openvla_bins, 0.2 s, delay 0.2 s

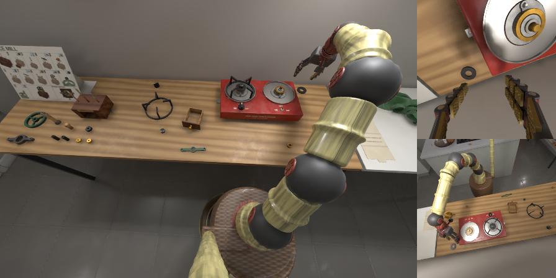R 546 -366 842, 9 11 99, -92 -37 12, 78. Base. Camera 735, 0 -47 -88

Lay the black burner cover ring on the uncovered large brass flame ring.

148 133 156 128 129 129 150 128 128 128
